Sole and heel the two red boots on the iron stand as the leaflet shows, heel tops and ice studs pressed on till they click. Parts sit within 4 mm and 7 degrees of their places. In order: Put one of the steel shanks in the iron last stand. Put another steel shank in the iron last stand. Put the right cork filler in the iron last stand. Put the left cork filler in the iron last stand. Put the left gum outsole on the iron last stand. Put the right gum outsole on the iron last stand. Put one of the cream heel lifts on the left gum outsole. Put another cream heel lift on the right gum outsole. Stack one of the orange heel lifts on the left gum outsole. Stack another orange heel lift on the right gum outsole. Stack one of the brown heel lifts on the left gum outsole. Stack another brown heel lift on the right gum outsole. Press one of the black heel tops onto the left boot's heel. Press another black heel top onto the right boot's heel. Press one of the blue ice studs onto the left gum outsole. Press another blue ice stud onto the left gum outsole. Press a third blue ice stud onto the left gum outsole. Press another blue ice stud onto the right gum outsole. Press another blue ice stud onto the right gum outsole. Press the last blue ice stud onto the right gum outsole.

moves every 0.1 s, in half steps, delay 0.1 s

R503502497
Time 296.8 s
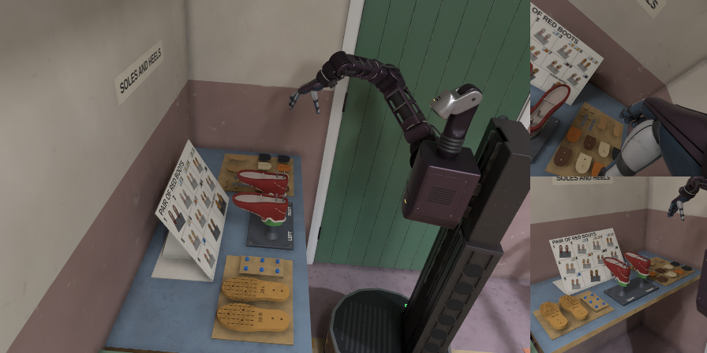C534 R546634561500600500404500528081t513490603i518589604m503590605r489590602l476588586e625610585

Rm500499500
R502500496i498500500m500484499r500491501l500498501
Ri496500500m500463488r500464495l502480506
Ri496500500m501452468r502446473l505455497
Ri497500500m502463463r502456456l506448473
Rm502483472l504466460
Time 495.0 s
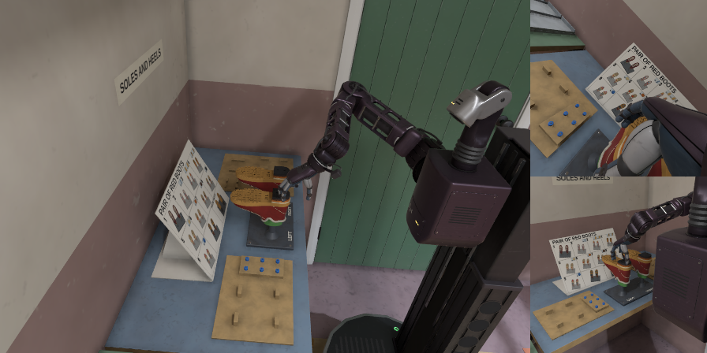C534 R536671477500600500400500493065t513500605i519579605m505577605r492533556l482533550e581614542

Rt500491498i494508498m500468463
hold
Rm501495485
Rm501498494
Rm500500496
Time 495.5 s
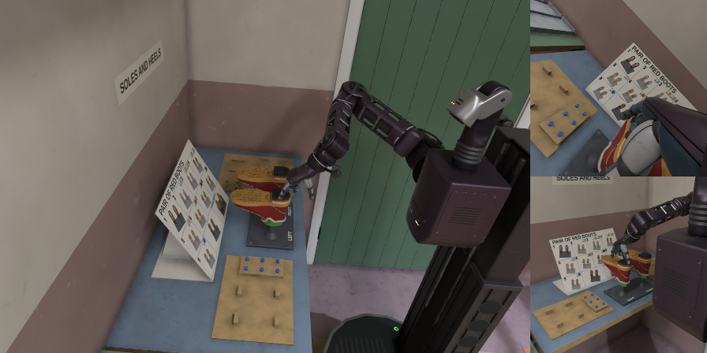C534 R536671477500600500400500493060t513490603i513589604m505537567r492533556l482533550e581614542

Rt500503501i500497501m500500497
R499514490500498500500t501509500i500488498
R495532480500496500500t500514495i500482489
R487554468500492500500t500515489i500485487
R482572457500490500500t500512488i501490490
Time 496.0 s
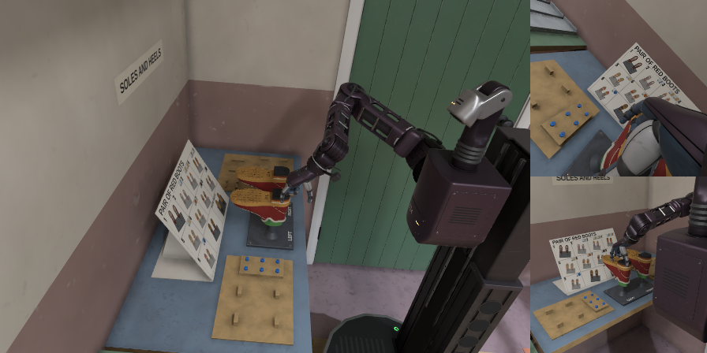C534 R535674475500600500400500491045t513498603i512576602m505536563r492533556l482533550e579616541

R479586451500490500500t500511491i501490496
R480590448500488500500t501511496i501490500e454548453
R480590448500488503500t501509498i501490500e458548452
R480592448500488503500t501510499i500495500
R481588450499490501500t500502500i500499499
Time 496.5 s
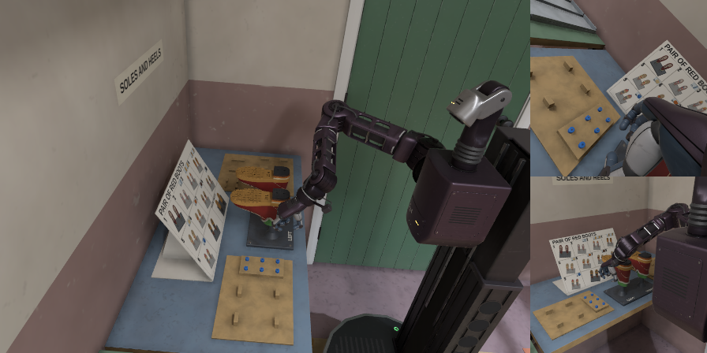C534 R530697463500600501402501481019t514517591i514559592m505536563r492533556l482533550e566628529

R482584451499490501500t500503499i501494497m500500498r500501499l501500499
R485568460500490500500t500499500i500498500m500500499r500501500l501500500
R490550471500492500500t500502500e489530470
R495528483t500505499i500496500r500500499e494510484
R499510493500498503500t501500500i500501500r500499500
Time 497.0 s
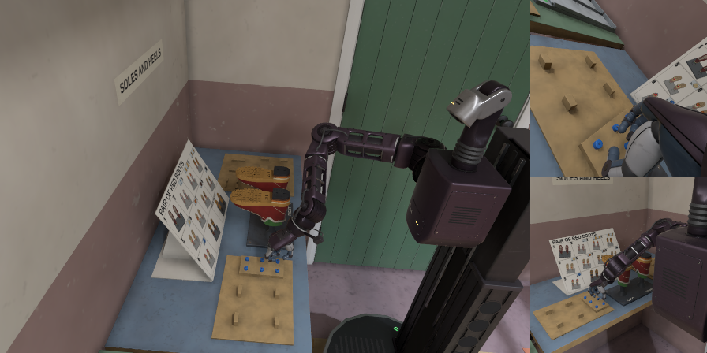C534 R525716452501600501404501472012t514521590i515555591m505536561r492534555l482533550e560643518

Rt501500500i500501500m500500501
Rt500499501r500500501
hold
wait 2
R500502500
hold
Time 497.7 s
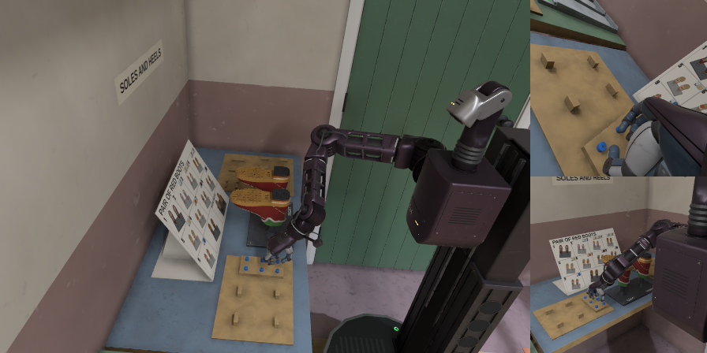C534 R525717451500600500404500471010t514523591i515556591m505536562r492534556l482533550e560643517

hold
R503518497
R503536497
R502542496
R502536496
